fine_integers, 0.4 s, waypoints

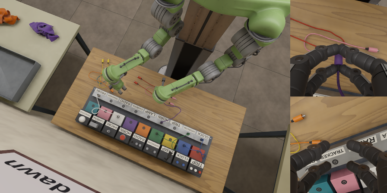R 419 -355 165, 0 0 -100, 34 94 0, 23, tips 18 -20 147, 18 20 147, -18 20 146, -18 -20 147. L 326 -88 159, -35 -6 -93, -18 98 0, 0, tips 18 4 145, 18 -5 145, -18 -9 147, -18 9 147. Base. Camera 654 -60 1237, -23 -10 -97, -40 92 0
41915,-35536,16476,5419,30943,64,2341,1842,-1979,14664,1842,1962,14665,-1843,1992,14642,-1842,-2002,14650,32634,-8777,15852,2527,-27651,459,0,1843,441,14526,1842,-495,14511,-1842,-858,14717,-1842,882,14713,0,0,0

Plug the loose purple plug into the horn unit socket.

41933,-35536,16462,5420,30946,57,2345,1842,-1987,14663,1842,1971,14660,-1842,1973,14634,-1842,-2031,14659,46451,-15074,20105,-1096,-31642,8,0,1843,-1983,12965,1842,2958,12037,-1842,3115,11978,-1842,-3097,11973,1,-5,-2
